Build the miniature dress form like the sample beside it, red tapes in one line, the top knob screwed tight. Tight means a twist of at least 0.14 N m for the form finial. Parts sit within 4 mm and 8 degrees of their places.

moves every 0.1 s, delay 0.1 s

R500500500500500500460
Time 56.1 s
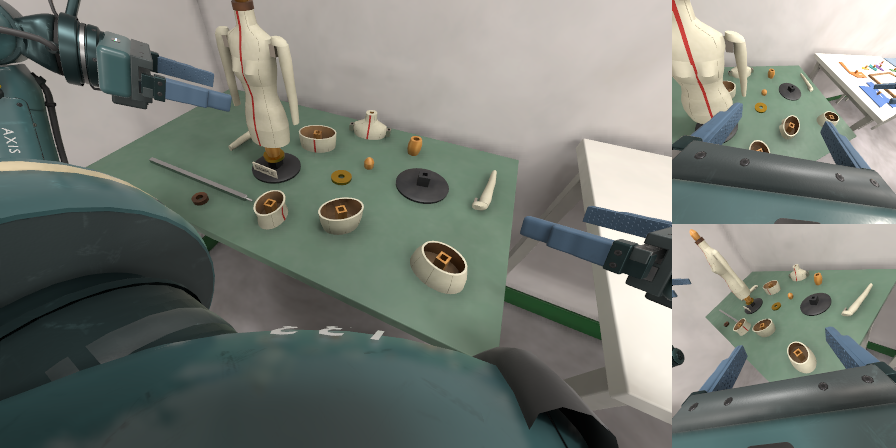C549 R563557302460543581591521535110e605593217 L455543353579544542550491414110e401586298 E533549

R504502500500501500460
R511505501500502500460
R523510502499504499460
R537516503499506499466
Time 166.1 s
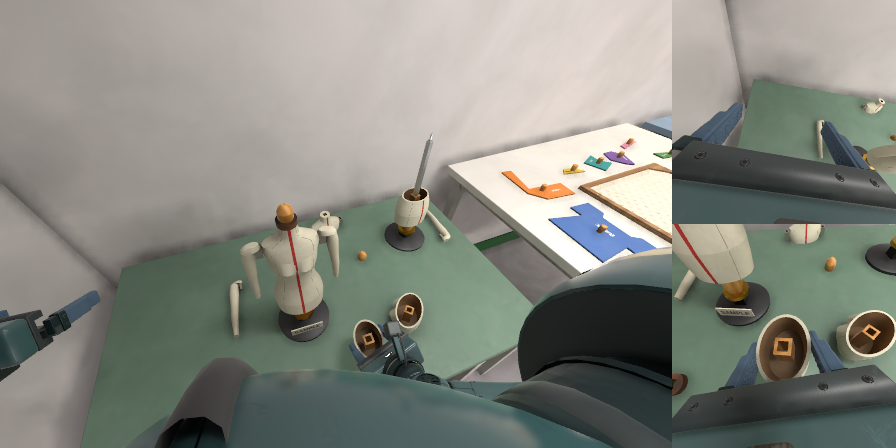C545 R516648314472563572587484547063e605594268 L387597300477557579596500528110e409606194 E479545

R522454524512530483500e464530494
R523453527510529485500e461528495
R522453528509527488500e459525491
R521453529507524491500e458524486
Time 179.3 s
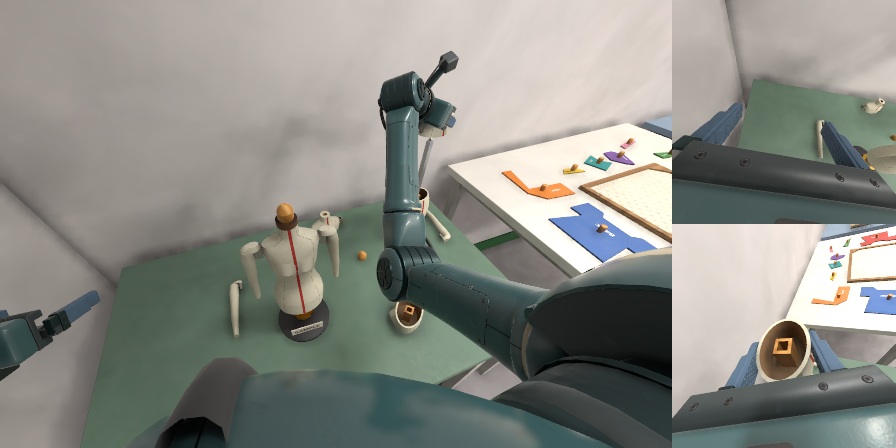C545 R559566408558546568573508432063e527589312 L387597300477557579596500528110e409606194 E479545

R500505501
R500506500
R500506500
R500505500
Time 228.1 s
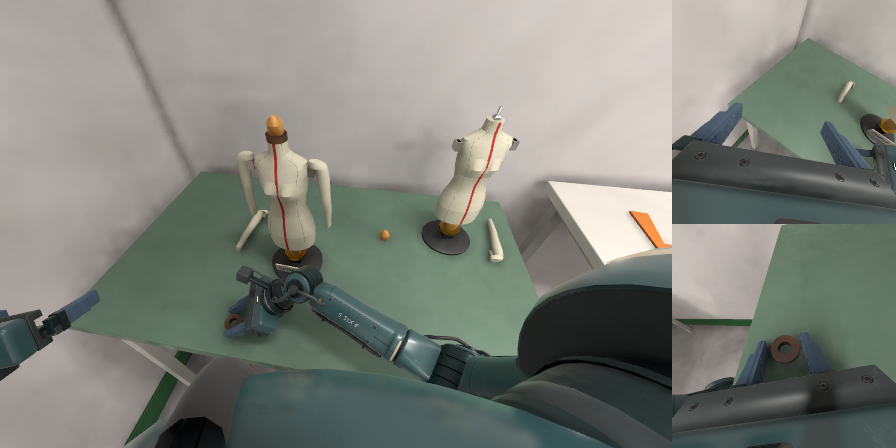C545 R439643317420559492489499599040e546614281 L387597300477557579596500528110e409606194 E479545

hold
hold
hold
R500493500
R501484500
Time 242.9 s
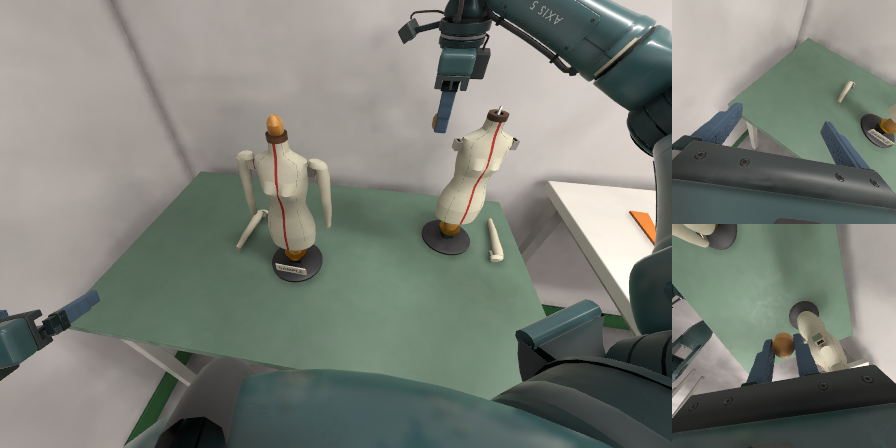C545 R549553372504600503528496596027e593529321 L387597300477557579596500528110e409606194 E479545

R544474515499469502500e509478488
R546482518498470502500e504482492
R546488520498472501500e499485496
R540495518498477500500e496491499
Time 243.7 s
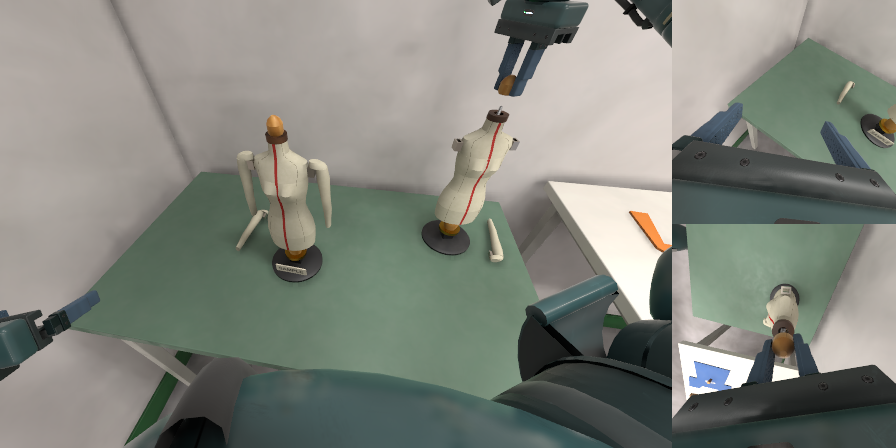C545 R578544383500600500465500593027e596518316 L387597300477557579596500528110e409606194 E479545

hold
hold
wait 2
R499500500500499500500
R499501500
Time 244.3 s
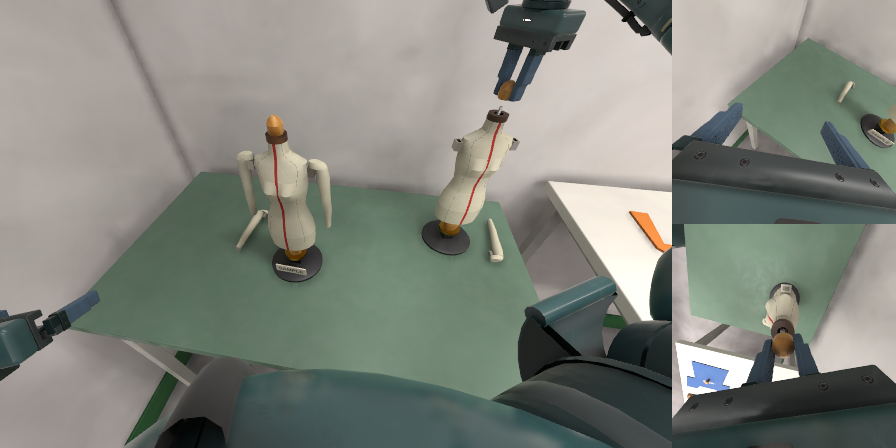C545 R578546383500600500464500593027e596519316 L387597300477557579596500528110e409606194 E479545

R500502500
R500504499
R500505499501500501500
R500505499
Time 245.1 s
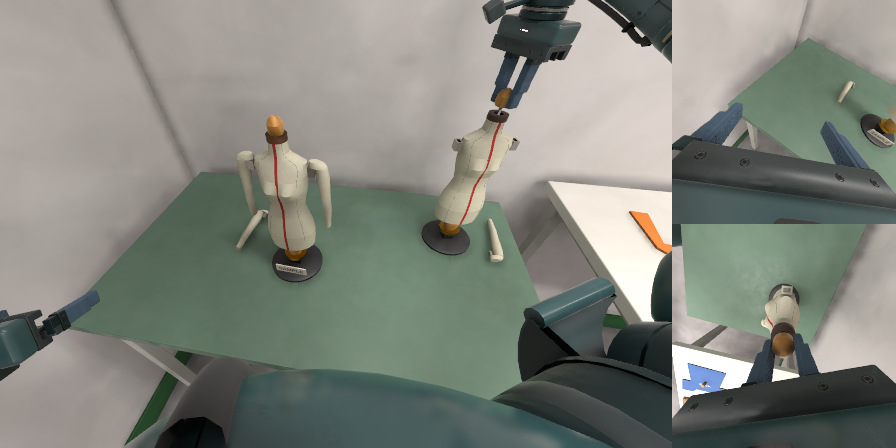C545 R578549383499600501464499593027e598521315 L387597300477557579596500528110e409606194 E479545

R500505500
R500505500
R500505500
R500504500
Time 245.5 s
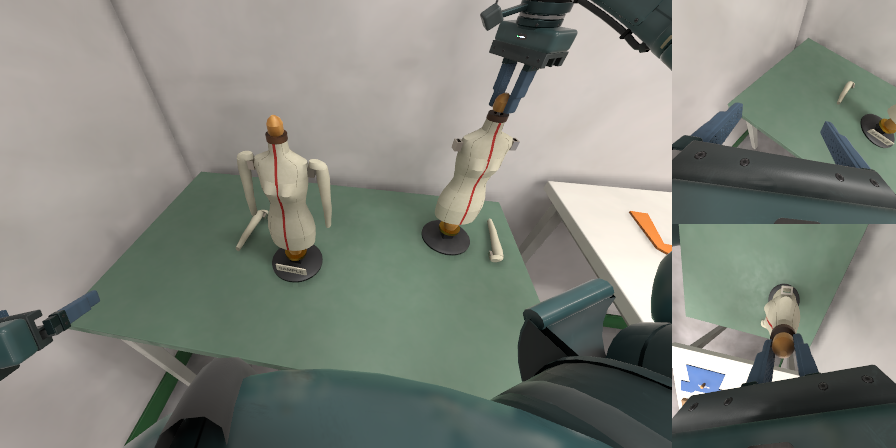C545 R578551383499600501464499593027e599522315 L387597300477557579596500528110e409606194 E479545

R500503500
hold
R500500501
R501500501
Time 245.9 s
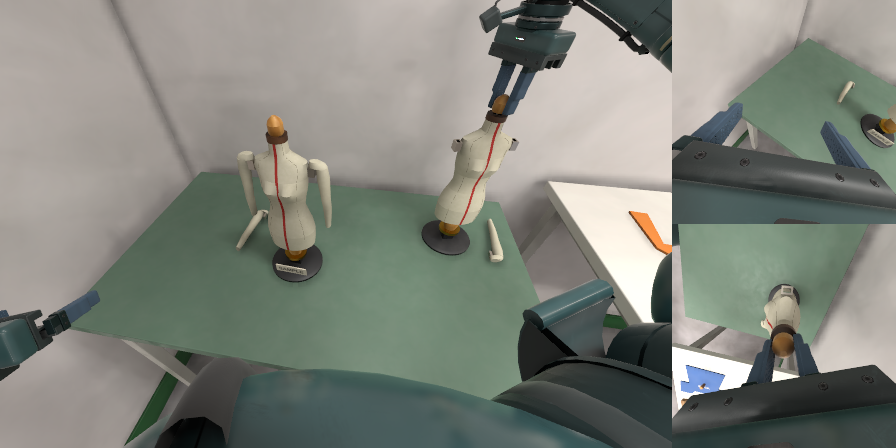C545 R578552383499600501464499593027e599522315 L387597300477557579596500528110e409606195 E479545

hold
hold
hold
hold
R501501500500508500500
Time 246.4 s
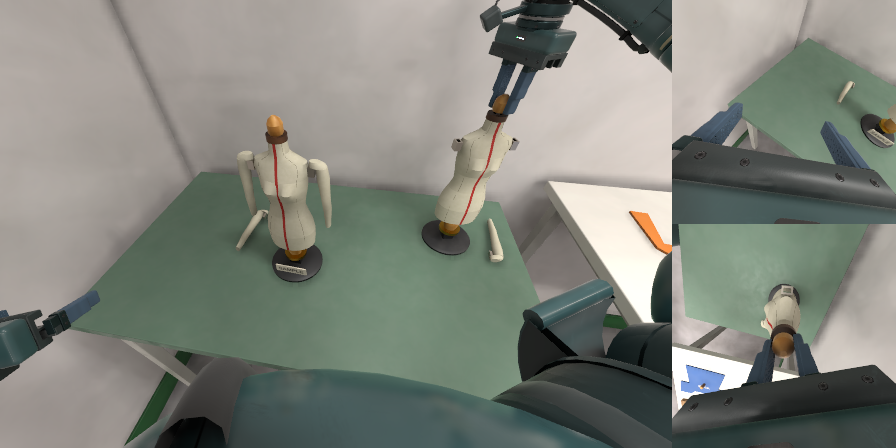C545 R578552383499600501464499593027e599522315 L387597300477557579596500528110e409606194 E479545

R502502501500518500500
R502502501500535500500
R501502501500549500500
R501502501501556500500
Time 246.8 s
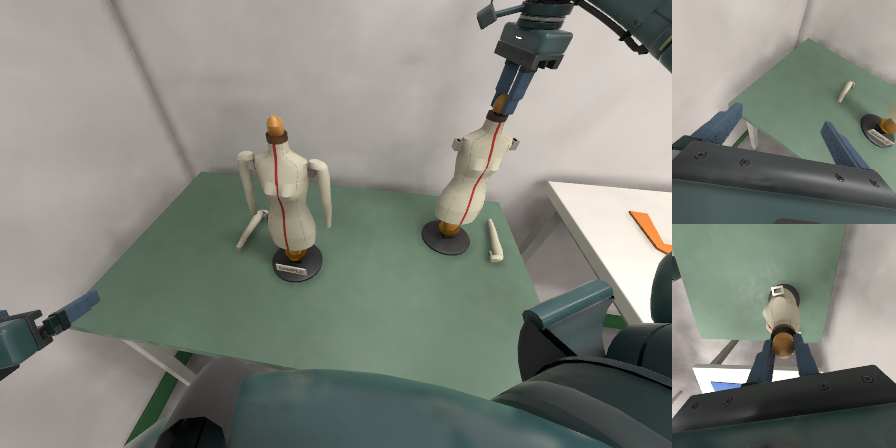C545 R578552383498600501498499600027e599522315 L387597300477557579596500528110e409606194 E479545

R501502500501558500500
R500501500500559500500
R500501501500559500500e500497499
R500501501500558500500
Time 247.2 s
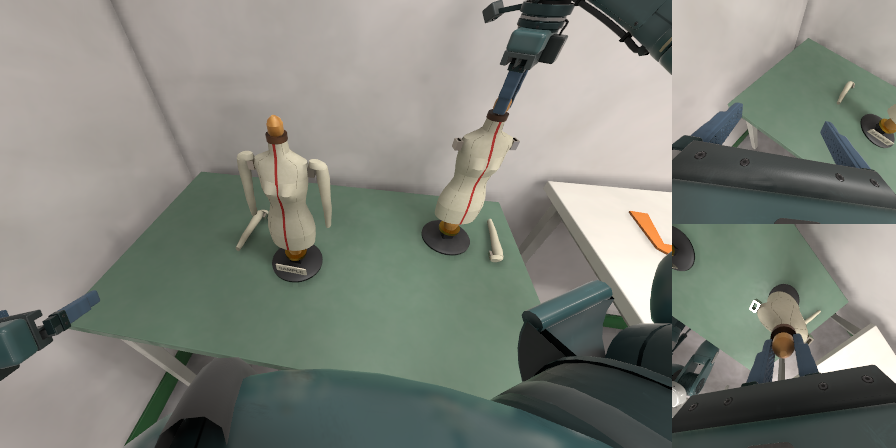C545 R578552383498600501572500569027e599523315 L387597300477557579596500528110e409606194 E479545

R500501500500558500500
R500501501500558500500
R501501501500558500500
R501501500500558500500
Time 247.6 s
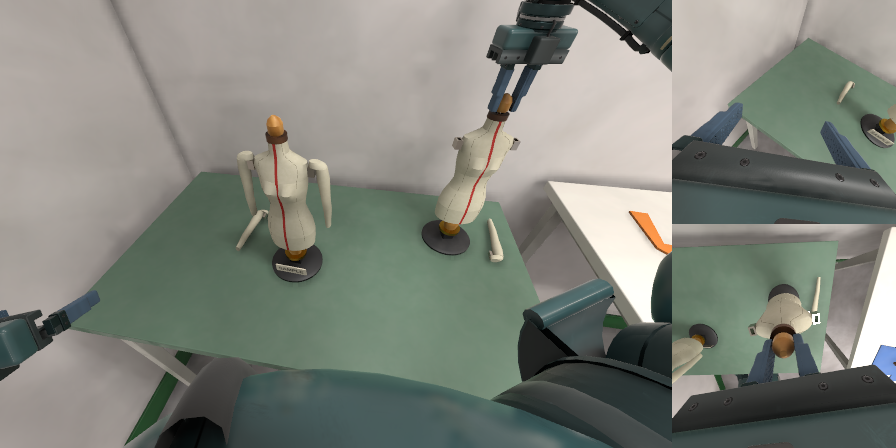C545 R578552383498600501600502494027e599522315 L387597300477557579596500528110e409606194 E479545

R500501500501559500500
R500501500501558500500e502497498
R500501501500558500500
R500501501500558500500
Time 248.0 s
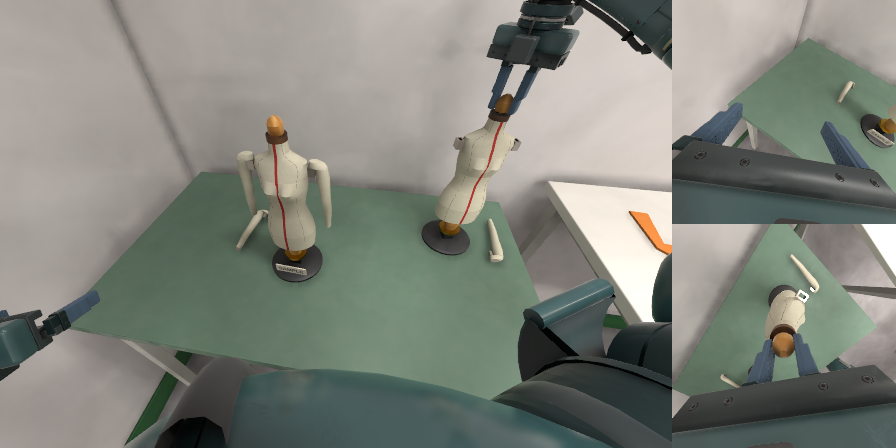C545 R579552383499600501563502422027e599522315 L387597300477557579596500528110e409606194 E479545

R500501501500558500500
R500501500500558500500
R501501500500555500510
R501501500501535500500
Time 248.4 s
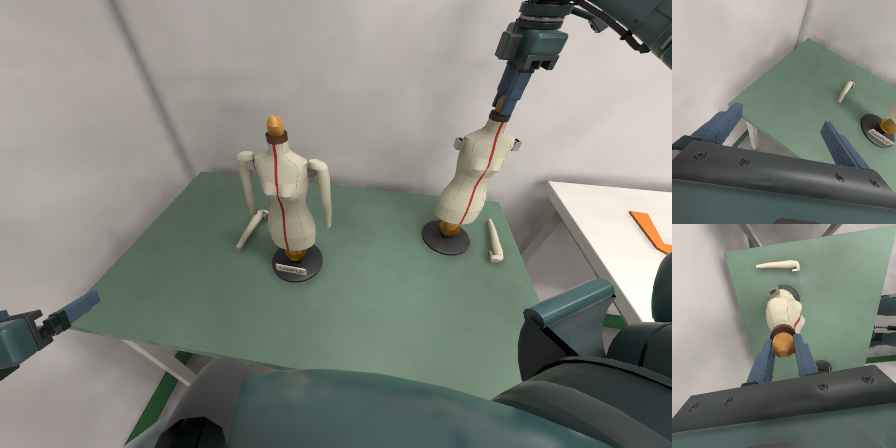C545 R578552383499600501485501401027e599522315 L387597300477557579596500528110e409606194 E479545

hold
R499500500500502500500
R499499500500496500500
R500500500500477500500
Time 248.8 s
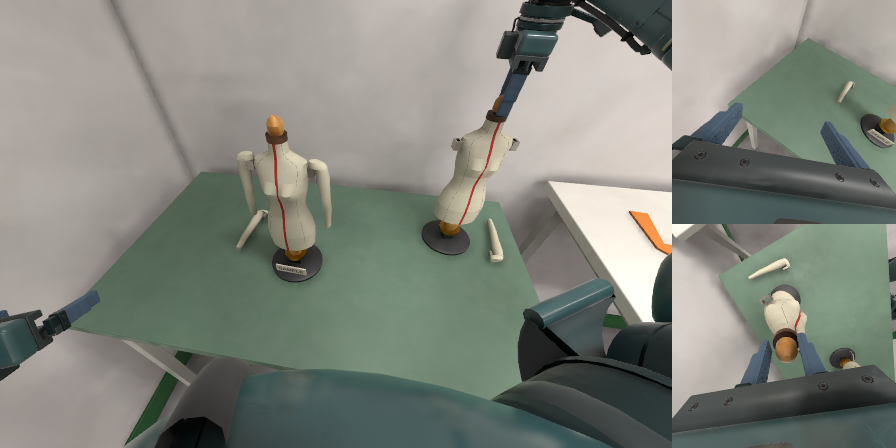C545 R579552383499600501464501407037e599522315 L387597300477557579596500528110e409606194 E479545

R501500500500456500500e500497499
R500500500500444500500
R499499500500442500500
R500500500500442500500
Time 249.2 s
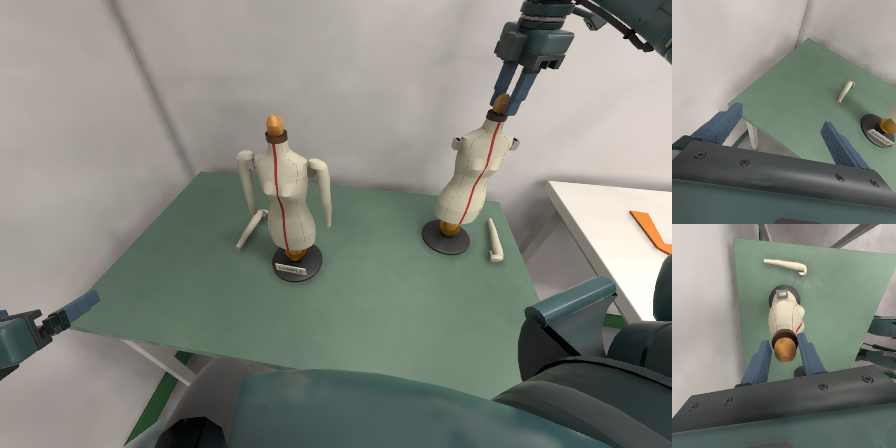C545 R578552383499600502526502403037e599521314 L387597300477557579596500528110e409606194 E479545

R500501500500442500500
R500500500500442500500
R500500500500441499500
R500500500500441499500
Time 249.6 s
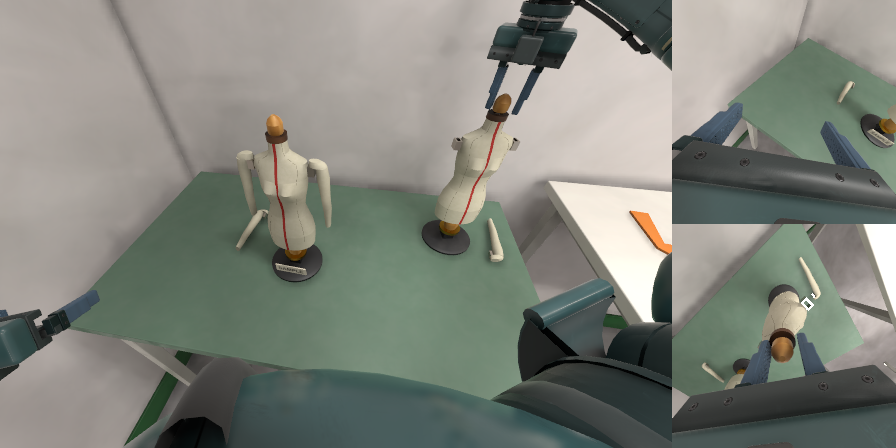C545 R579552383498600501589502454037e599522315 L387597300477557579596500528110e409606194 E479545

R500500500500442500500e501499498
R500500500500442500500
R500500500500442500500
R500501500500442500500
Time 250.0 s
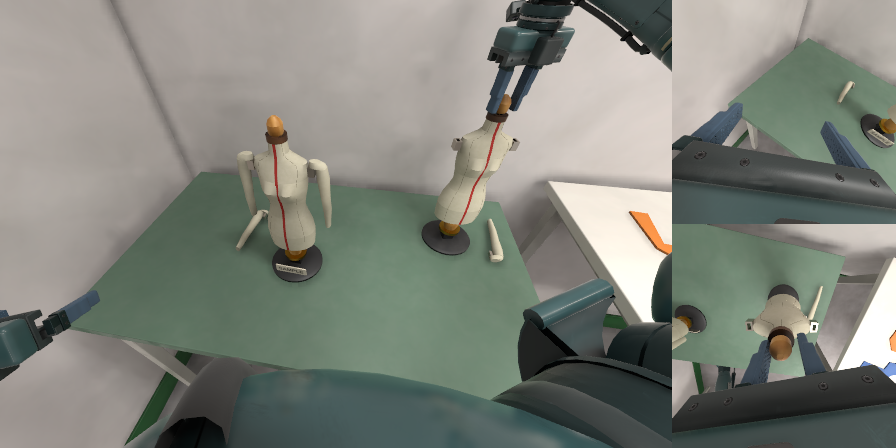C545 R579552383499600501594500535037e599522315 L387597300477557579596500528110e409606194 E479545

R500500501500442500500
R500500500500441500500
R500499500500441500500e500498499
R500500500500442500500
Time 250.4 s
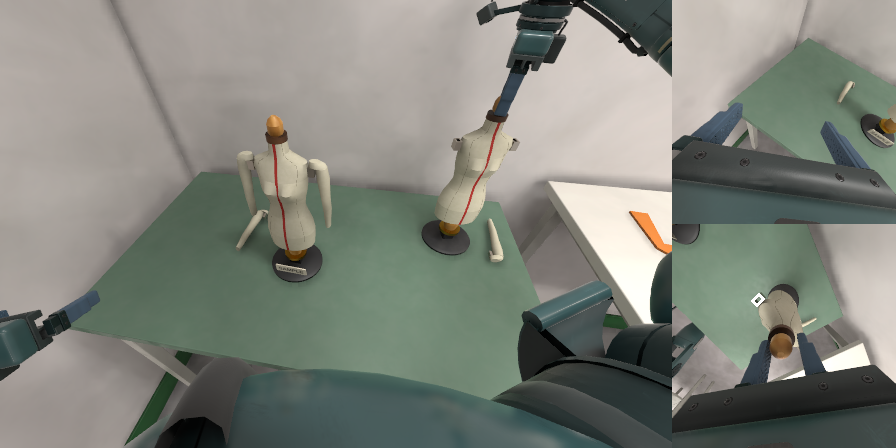C545 R579552383499600501536499593037e599523315 L387597300477557579596500528110e409606194 E479545

R500500500500442500500
R500501500500442500500
R500500500500442500500
R500499500500442500500
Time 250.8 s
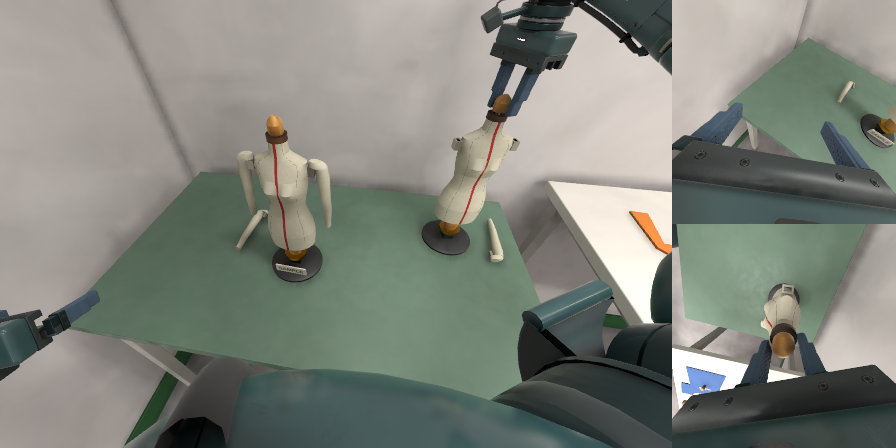C545 R579552383498600501456498590037e599523315 L387597300477557579596500528110e409606194 E479545

R500500500500445499500
R500500500500465499500
R500500500500486500500
hold
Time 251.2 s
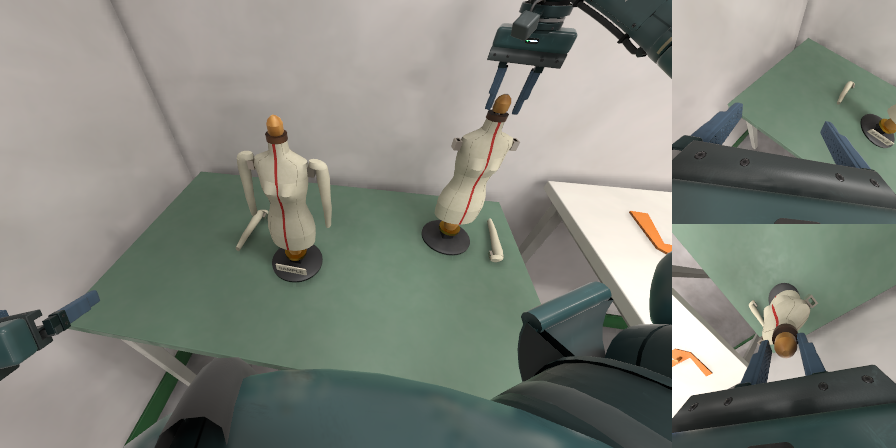C545 R579552383499600501413499548037e599523315 L387597300477557579596500528110e409606194 E479545

R500500500500500500483
R500501500
hold
hold
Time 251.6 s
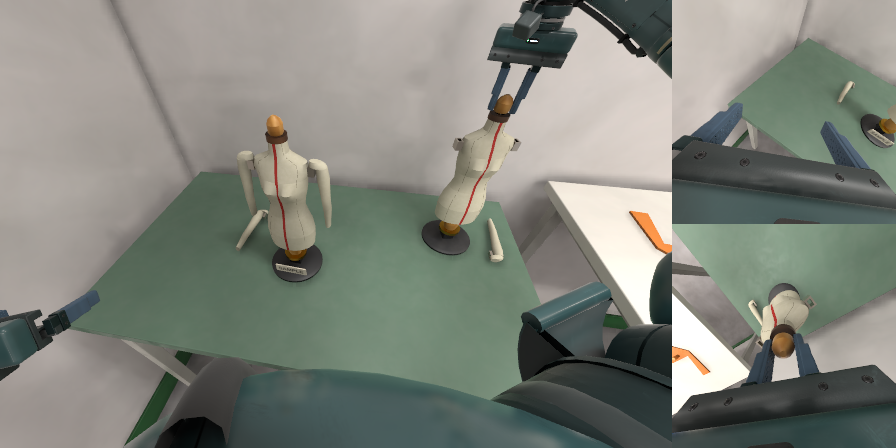C545 R579552383499600501411498546027e599523315 L387597300477557579596500528110e409606194 E479545

hold
hold
R500501500500524500490e500497500
R500501500500547500500
R500501500500558500500
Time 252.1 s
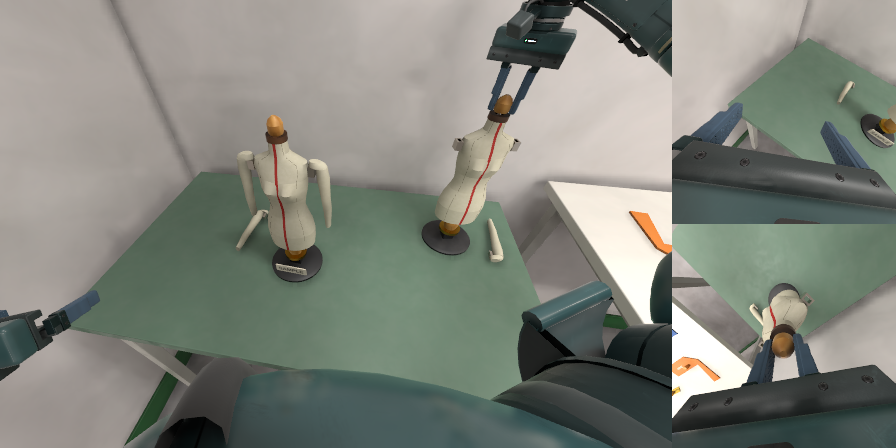C545 R579552383499600501424498565026e599523315 L387597300477557579596500528110e409606194 E479545

R500501500500558501500
R500501501500558501500
R500500501500558500500e500498498
R500500501500558500500
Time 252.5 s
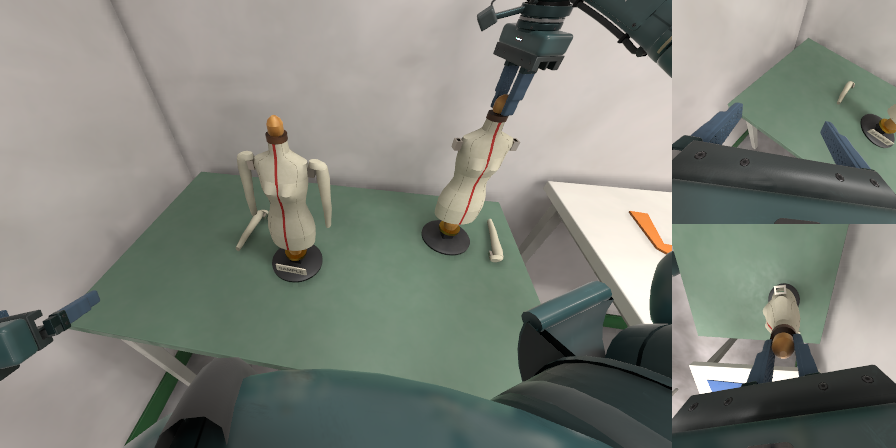C545 R579552383499600501496499600026e599523315 L387597300477557579596500528110e409606194 E479545

R500500500501558500500
R500500500501559500500
R500500500501558500500
R501500501501558500500
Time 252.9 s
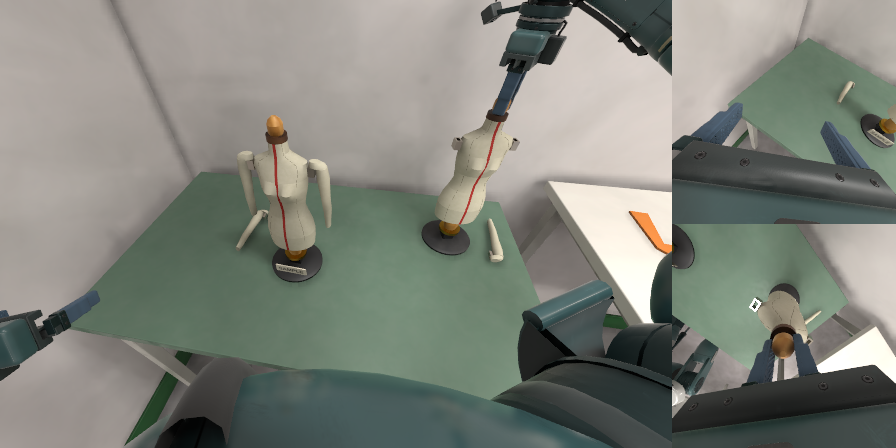C545 R578552383499600501571501570026e599523315 L387597300477557579596500528110e409606194 E479545

R501500501501558500500e501497499
R500500501501558500500
R500500500500558499500
R500500500500559499500
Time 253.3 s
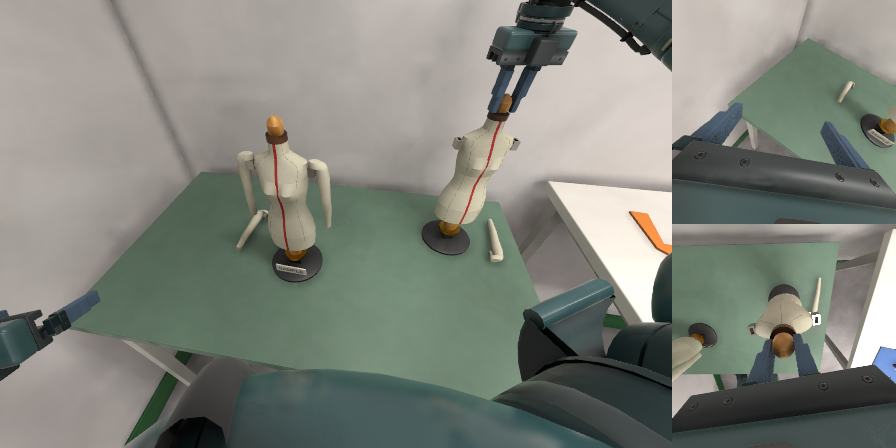C545 R578552383498600501600502495026e599522315 L387597300477557579596500528110e409606194 E479545

R500500500500556500500
R501500500500543500500
R501500500500529500500
R500500500500521500500
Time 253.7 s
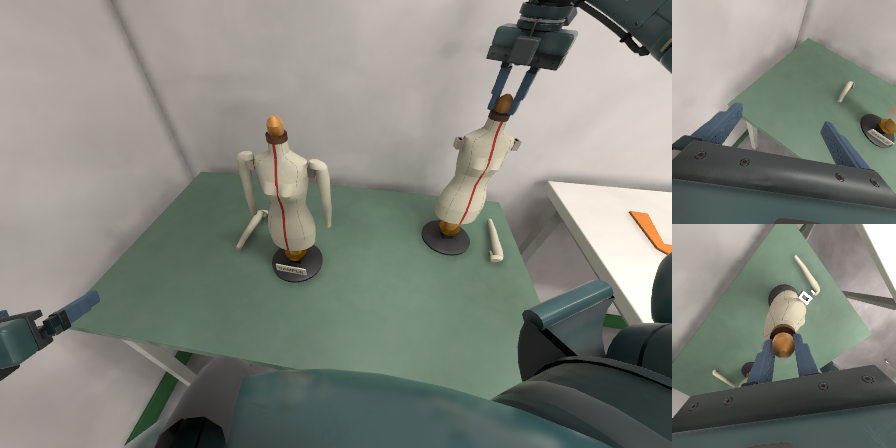C545 R579552383498600501573502432026e599522315 L387597300477557579596500528110e409606194 E479545

R500500500500519499500
R500500500500519499500e500496498
R500500500500522500500
R500500500500535500500
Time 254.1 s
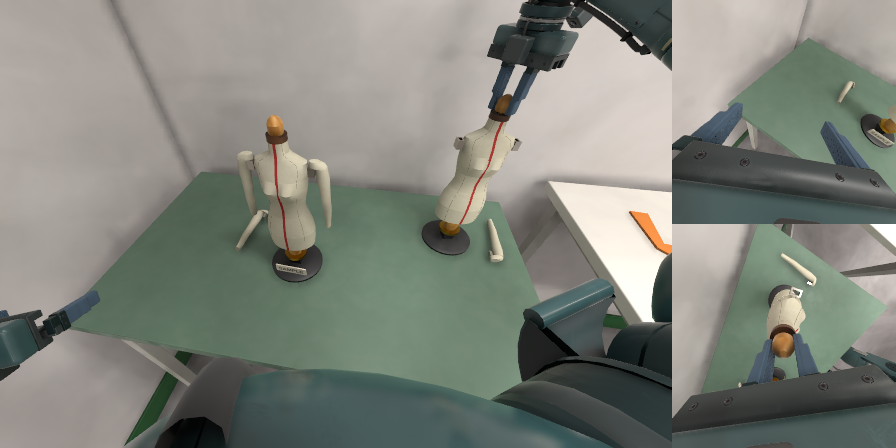C545 R578552383499600501551502414026e599522315 L387597300477557579596500528110e409606194 E479545

R500500500500549500500
R500500500500556500500
R500500500500554500510
R501500500500535500500
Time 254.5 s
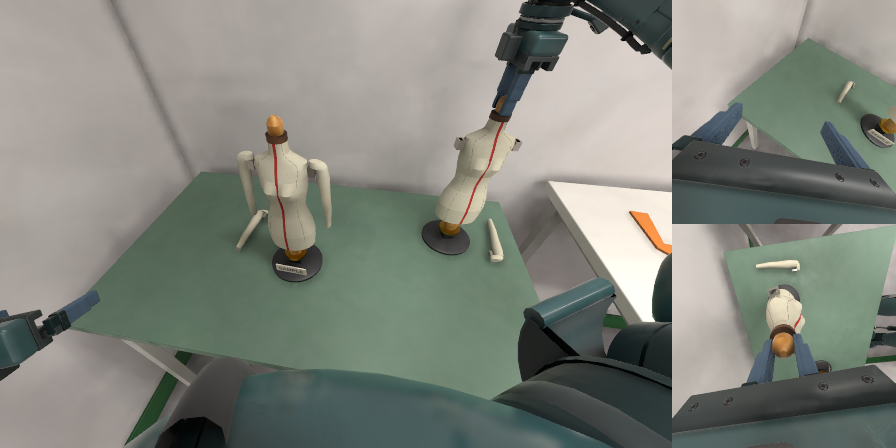C545 R578552383499600501485501401026e599522315 L387597300477557579596500528110e409606194 E479545

R500500501500514500500
R500500500
R500500500500496500500
R500500500501477500500
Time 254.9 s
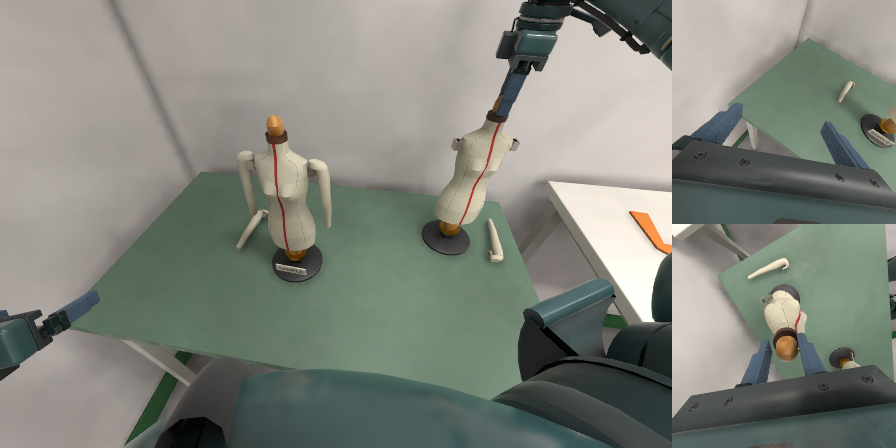C545 R579552383499600501465500406036e599522315 L387597300477557579596500528110e409606194 E479545

R500500500501456500500
R500500500500444500500e500498499
R500500500500442499500
R500500500500441499500
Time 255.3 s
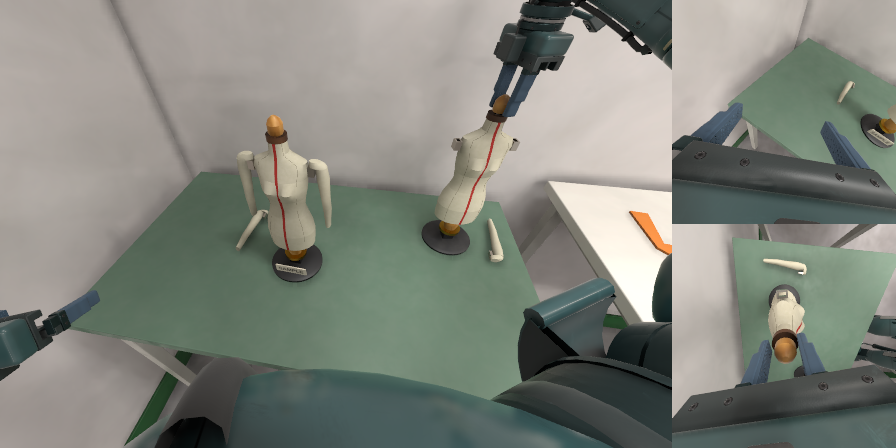C545 R579552383498600501526502403036e599522315 L387597300477557579596500528110e409606194 E479545

R500500500500442500500
R500500500500442500500
R500500500500442500500
R500500500500441500500
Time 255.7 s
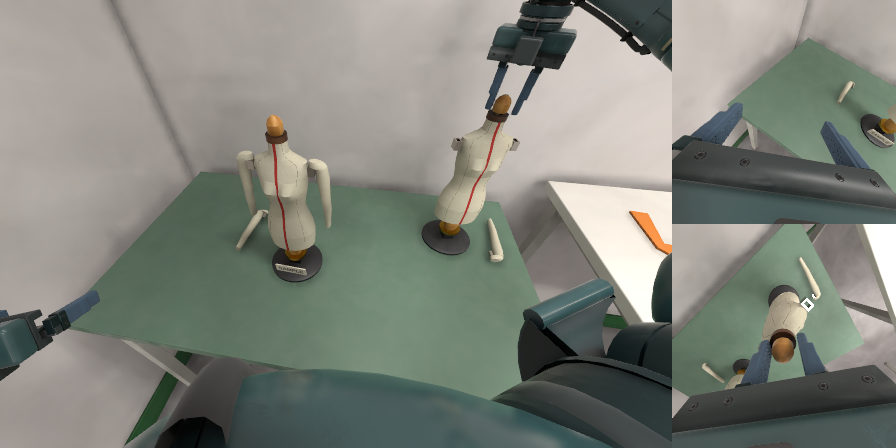C545 R578552383499600501589502454036e599522315 L387597300477557579596500528110e409606194 E479545

R500500500500442500500e500498500
R500500500500442500500
R500500500500441500500
R500500500500441499500
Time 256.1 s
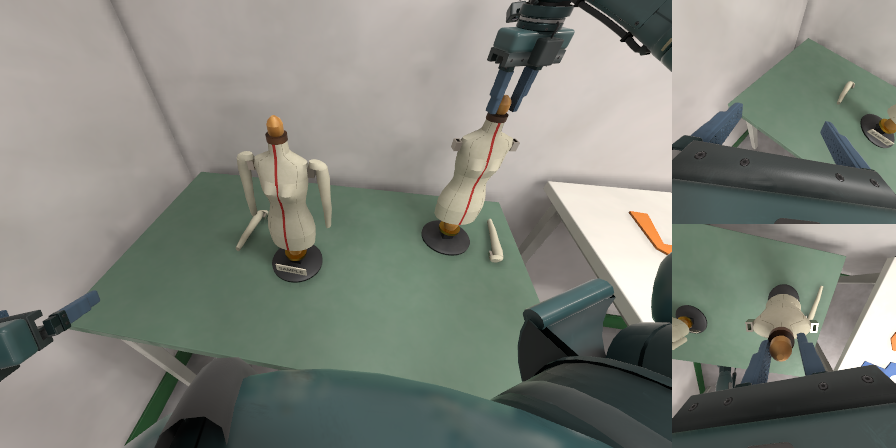C545 R579552383498600501594501535036e599522315 L387598300477557579596500528110e409606194 E479545

R500500500501442500500
R500500500500442500500
R500500500500442500500
R499500501500442500500e499498500
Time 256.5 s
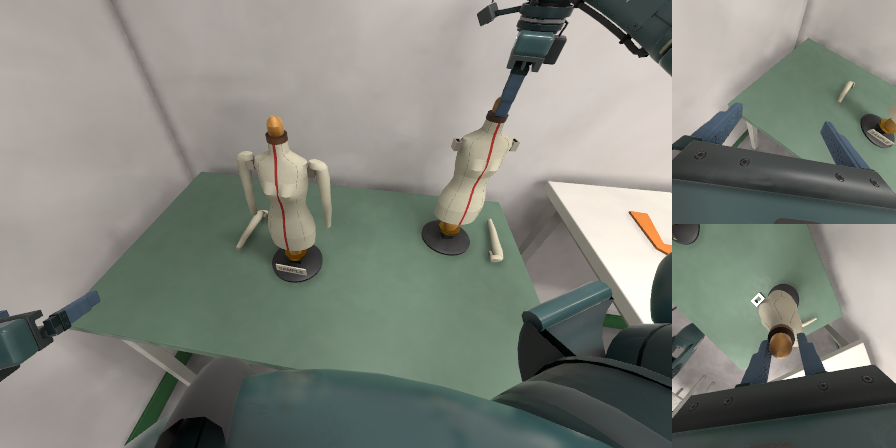C545 R579552383499600501537499593036e599523315 L387598300477557579596500528110e409606194 E479545

R500500500500441500500
R500500500500441500500
R500500500500442500500
R500500500500442500500
